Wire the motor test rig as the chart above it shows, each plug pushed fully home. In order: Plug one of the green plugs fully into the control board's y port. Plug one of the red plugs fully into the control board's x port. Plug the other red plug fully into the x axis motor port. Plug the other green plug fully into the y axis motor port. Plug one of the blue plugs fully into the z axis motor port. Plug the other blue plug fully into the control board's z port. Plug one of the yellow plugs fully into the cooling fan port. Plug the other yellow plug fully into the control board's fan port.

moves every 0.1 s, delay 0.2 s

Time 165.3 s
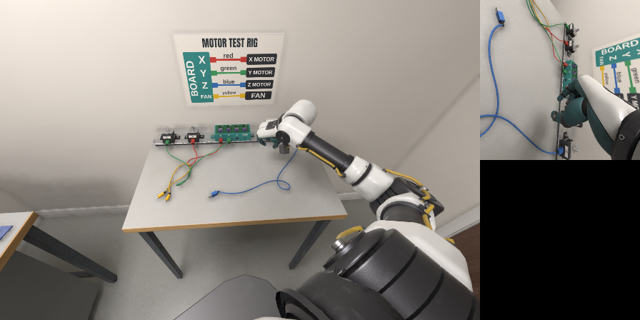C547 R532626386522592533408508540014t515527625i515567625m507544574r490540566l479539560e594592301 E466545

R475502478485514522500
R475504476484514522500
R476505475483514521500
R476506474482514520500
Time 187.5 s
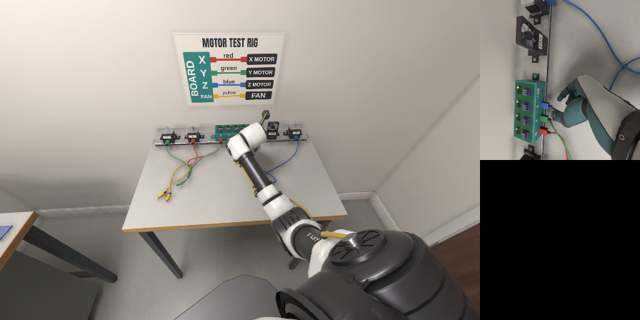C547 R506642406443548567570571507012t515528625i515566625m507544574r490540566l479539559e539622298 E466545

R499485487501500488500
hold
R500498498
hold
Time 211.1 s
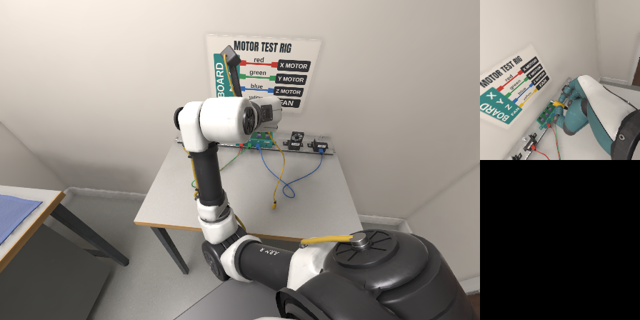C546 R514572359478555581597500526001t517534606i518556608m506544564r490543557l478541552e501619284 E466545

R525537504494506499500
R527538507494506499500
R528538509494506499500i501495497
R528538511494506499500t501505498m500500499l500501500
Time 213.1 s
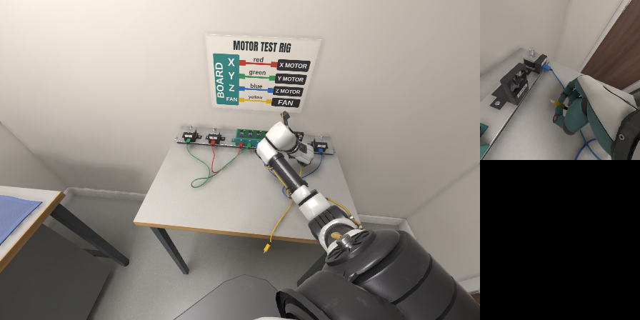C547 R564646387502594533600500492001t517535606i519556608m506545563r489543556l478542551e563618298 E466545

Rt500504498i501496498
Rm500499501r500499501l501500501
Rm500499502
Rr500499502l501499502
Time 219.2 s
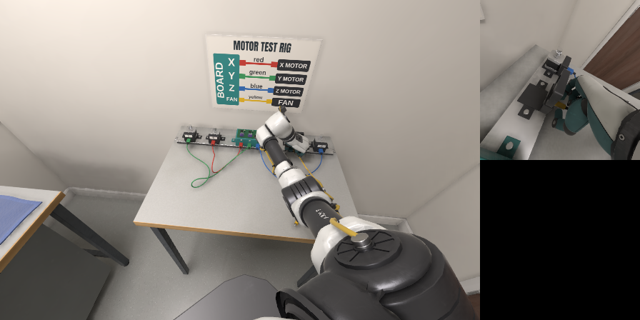C547 R565652404502597523600500492011t516528607i518563608m506545566r490543558l478541553e546608314 E466545

R498500490504500500500m500500503r500500502l501500502
R498501487506500499500r500500502l501500501
R498500487507500499500l501500501
R498500490511500499500r500499501l500499501
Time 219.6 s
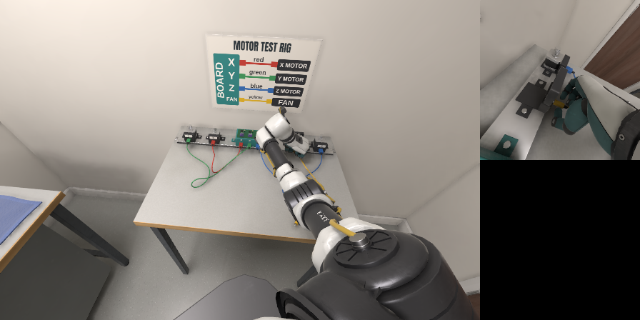C547 R565652403502597526600500492010t517529606i518565608m506543573r490542563l478540558e548610311 E466545

R498499494513499499500r500499501l500499501
R499499497510499499500
R500498499505500500500r500500501
Rr500500501
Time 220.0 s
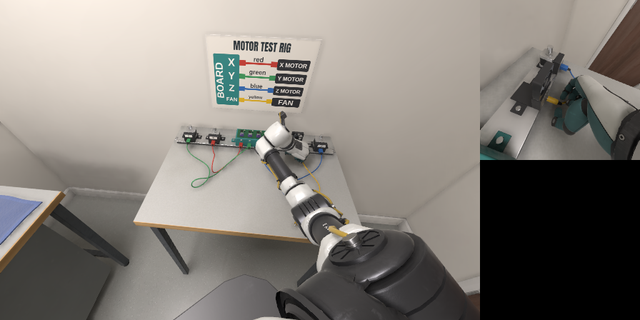C547 R565653400503593536600500492009t517530606i518565608m506543574r490541565l479539559e554616304 E466545

hold
hold
R499498500
R499497501t500505500i500495500
hold
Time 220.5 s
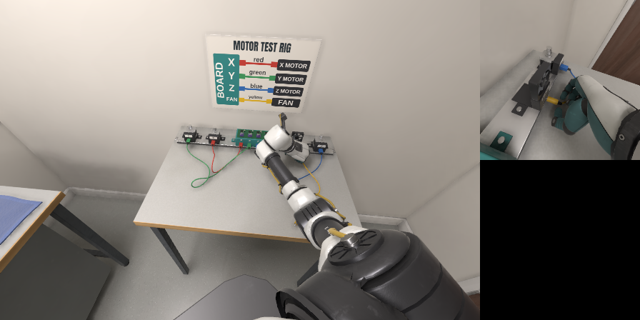C547 R565653400503591542600500492009t517530606i518565608m506543574r490540566l478539559e555617303 E466545

hold
Ri500495500
Ri501495500
Rt500501500i501495500
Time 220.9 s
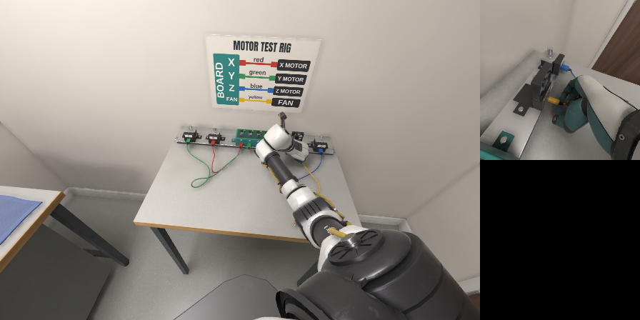C547 R564652401503591542600500492003t517534606i518561608m506543574r490540566l478539559e554617303 E466545

Rt500502500i500500499
Rt500503500i499501500
Rt500503500
Rt500503500
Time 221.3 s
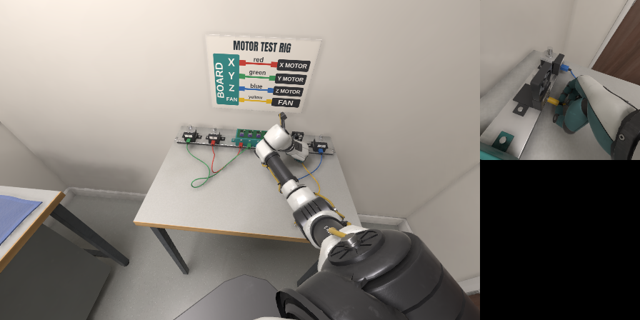C547 R564652401503591542600500492000t517535607i519556608m506543574r490540566l478539559e554617303 E466545

Rt501501499i501497499
Rt501504496i501493496m500500497r500500497l501500498
Rt501505496
R500498501t501506496i501493496m500500497r500500497l501501497
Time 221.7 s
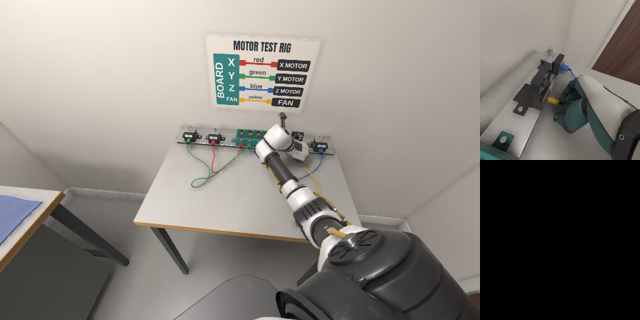C547 R564652401503591542600500492000t517538607i518558608m506543574r490540566l478539559e554617303 E466545

R499497502m500500497r500500497
R499496503t501507496i501493496m500500497r500500497l501500498
R499496504t502509496i502491496m500500497r500500497l500500498
R499496506t502510495i502490495m500500497r500500497l500500498
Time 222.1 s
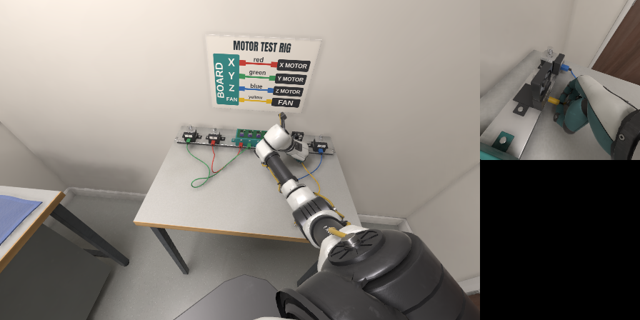C547 R564653401503591542600500492000t517537606i519556607m506543570r490540563l479540556e554616304 E466545

R499495507t502511494i502488494m500500497l500500498
Rt503513493i503486492m500500497r500501497l500501498
Rt503514492i502485491m500500497l500501498
Rt503515491m500501498
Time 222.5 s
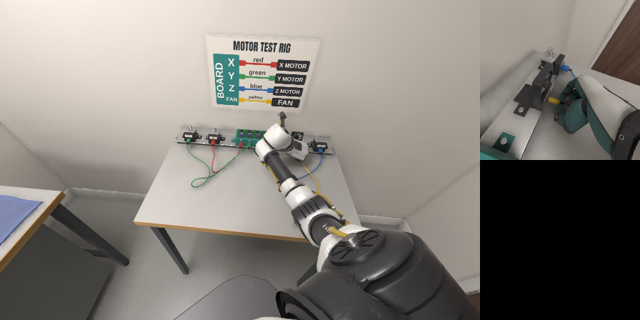C546 R565652402504591542600500492000t517538606i520557608m507543566r490540559l479540554e553616305 E466545

Rr500501499l500501499
Rm500501499l500501499
R497496506
R496495509i503485491r499501499
R495495510
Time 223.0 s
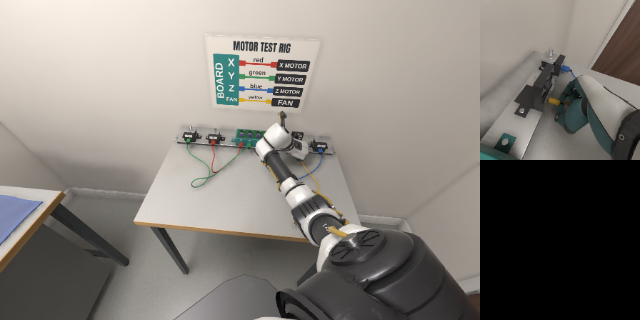C546 R565652402503591542600500492000t515538606i519556607m507545563r490542557l478542551e553616305 E466545

hold
hold
hold
R496496507
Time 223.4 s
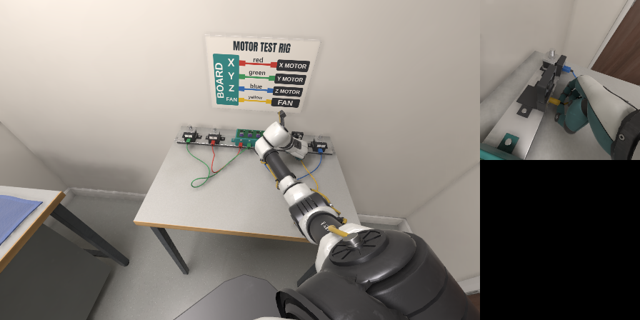C546 R564652403504591542600500492000t515538606i519556608m507545563r490543556l478542551e551615306 E466545

R496496509
hold
hold
hold
R499497502
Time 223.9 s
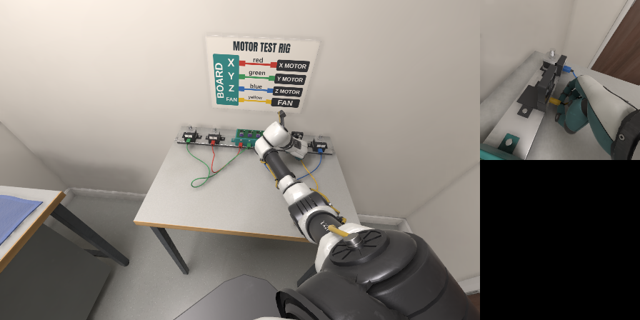C546 R564652404504591542600500491000t514538606i519557608m507545563r490543556l478542551e551615307 E466545

R501498498i503485491
R501498497t504509495i502490494m500500502r500500502l500499501
Rt502499499i500502499m500498507r500499504l501499503
Rt501491501i499509500m500499507r500499506l501497506
Rt501489502i498510501m500500506r500499504l501498507
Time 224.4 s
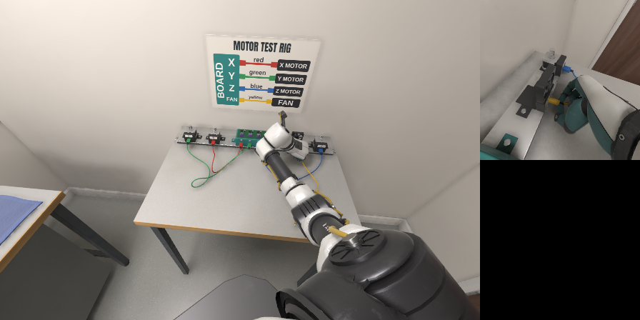C547 R565652402503591542600500492000t516538606i519556607m507545563r490542557l478542551e553616305 E466545

Rt501489503i498510501m500500506
Rt500496500i499504500r500500502
Ri500501500r500500502
R500498498i500498500m499501502r500500502l500500501
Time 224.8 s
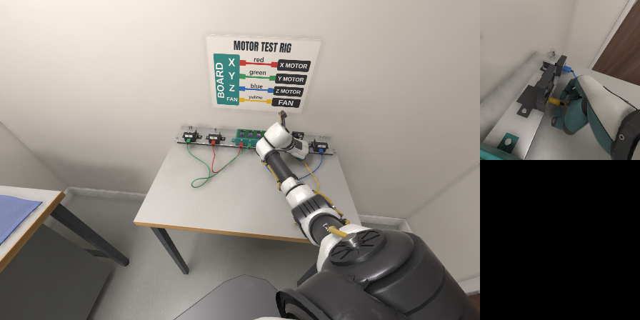C547 R565652403503590542600500492010t517529607i518565608m507544571r490541562l479539558e553616305 E466545

R500493496t500501499r500500502
R500486493i500499500
R500478489501500500500r500499501
R500473484503500500500m501500500r500499501
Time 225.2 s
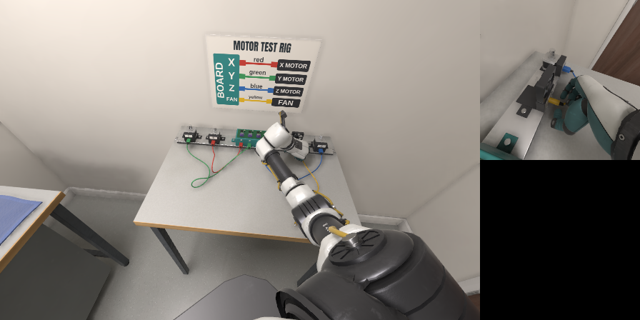C547 R565651402503591542600500492013t517527607i517566608m506543575r490541564l478539560e554616305 E466545

R502471473509500499500
R504471462514500498500
R504473459516500498500
R504475463515500499500
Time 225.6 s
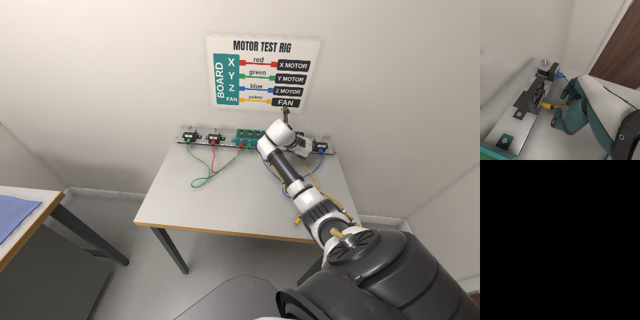C547 R565642396504588547600500492012t517528606i517566608m507544575r490540566l478539560e562617300 E466545

R502483475511500499500
R500491487
hold
hold
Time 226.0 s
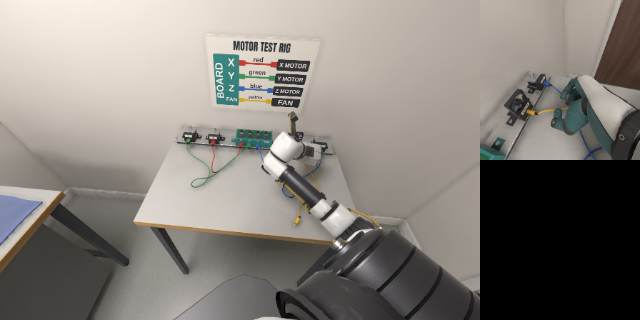C546 R567633384505577563600500493012t517528606i517566608m507544575r490540566l478539560e579616289 E466545

hold
hold
hold
B501502496
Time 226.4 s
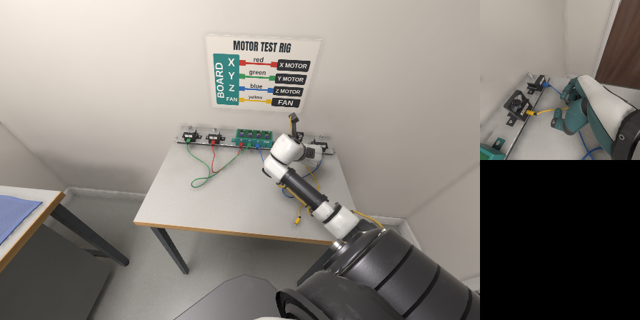C547 R567633383505577564600500492012t517528606i517566608m507544575r490540566l478539560e580616288 E466545

B505506486
B510512472
B515519458
B520524446
B524528436
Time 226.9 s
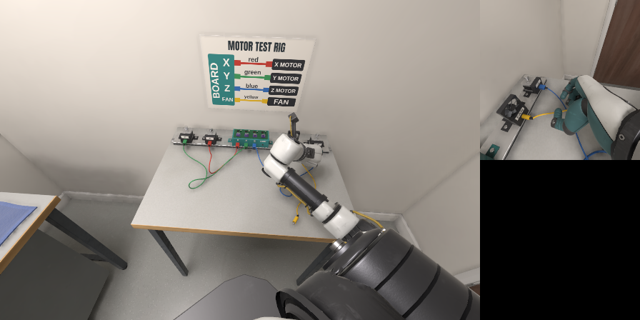C547 R566633383505577564600500492012t517528606i517566608m507544575r490540566l478539560e578616288 E466545

B526531429
B527533426
B528533424
B528532425
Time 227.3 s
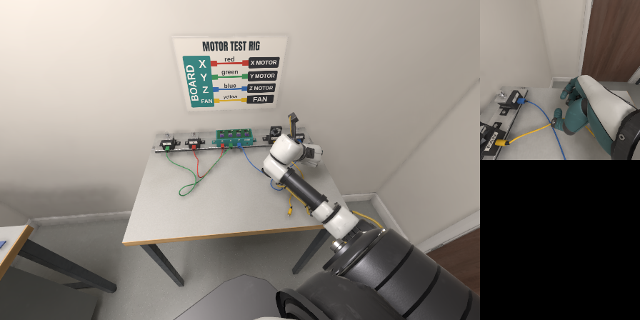C546 R567632383505577564600500492012t517528606i517566608m507544575r490540566l478539560e579616288 E466545

B527530429
B524528436
B520524446
B515518458
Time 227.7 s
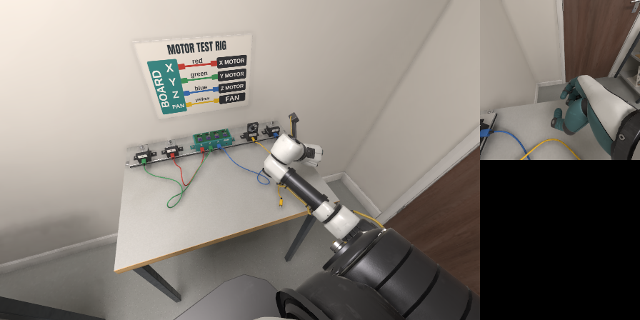C546 R567632383505577564600500492012t517528606i517566608m507544575r490540566l478539560e580616289 E466545

B510512472
R502499499 B505506485
hold
hold
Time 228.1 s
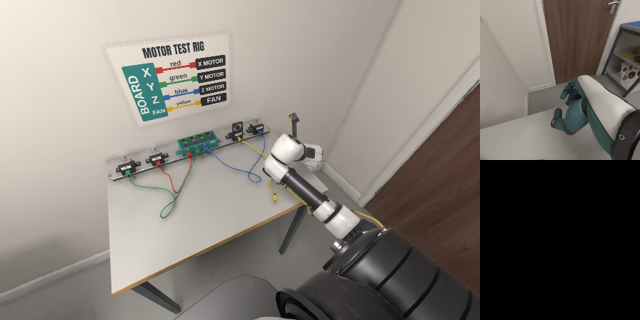C546 R568633383505577564600500492012t517528606i517566608m507544575r490540566l478539560e581616288 E466545

hold
hold
hold
hold
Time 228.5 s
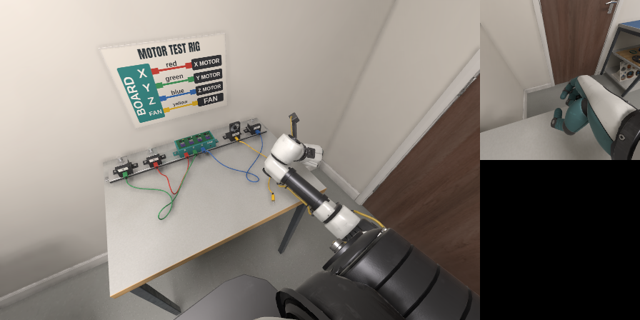C547 R567633383505577564600500492012t517528606i517566608m507544575r490540566l478539560e580616288 E466545

hold
hold
R498498498494496499500t500501500i500499499m499500499
R497497497488492499500t500504499i501495498m499500498r500500499l501500499
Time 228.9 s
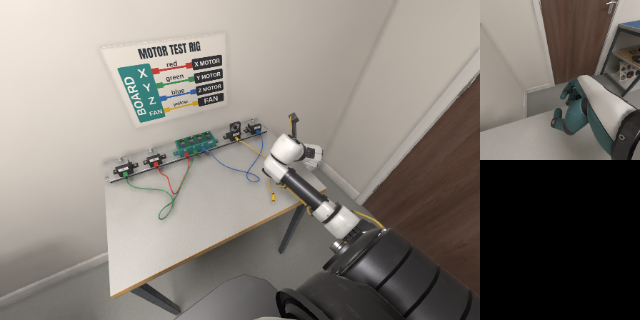C547 R567633383505577564600500492012t517528606i517566608m507544575r490540566l478539560e580616288 E466545

R495497497482487499500t500502499i500498499m500500499r501500500
R495497497478484499500t500506498i501495498m500500498r500500498l500501498
R494498497477482499500t500499501i500501501m500500501r500500501l500500501
R494497496477481500500l500500501
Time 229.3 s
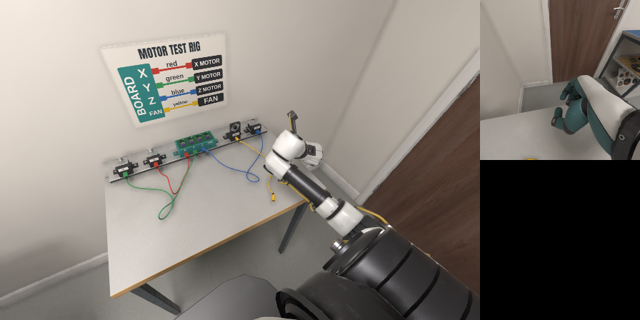C547 R566633382501585553600498502008t518531605i518563607m506543573r490540565l479539559e582613290 E466545

R493498496477480500500
R493498496478480501500
R493499497479479502500
R494499497480479503500
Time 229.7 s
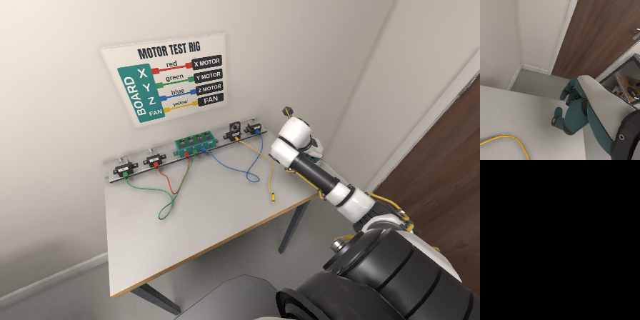C547 R564633379492597523596501528009t518530606i518564607m506543574r490540566l479539560e587605295 E466545

R494499497480478503500
R493499496481477504500
R492499496482477505500
R492500495483476506500
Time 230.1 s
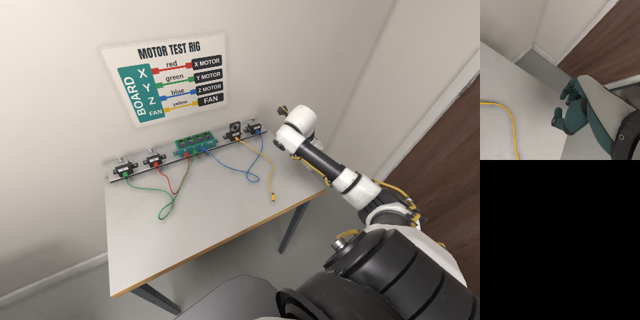C547 R561633377487599492584515552009t517530606i518564608m506543574r490540566l479539560e589599300 E466545

R493501495484476507500
R493500495485475508500
R492500495486475508500
R492500495487475509500
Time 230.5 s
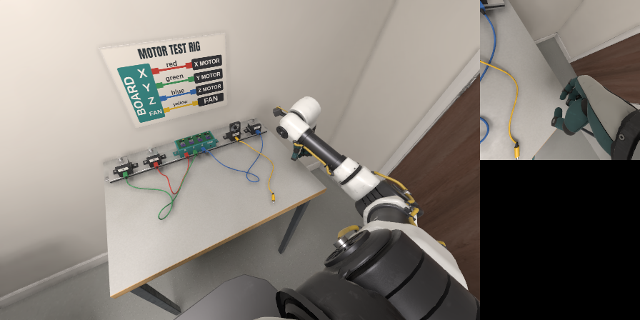C547 R559634374487594467565533568009t517530606i518564608m506543574r490540566l479539560e587597303 E466545

R492501494488475510500
R492501494489475512500
R492501493491474513500
R492500494492474513500
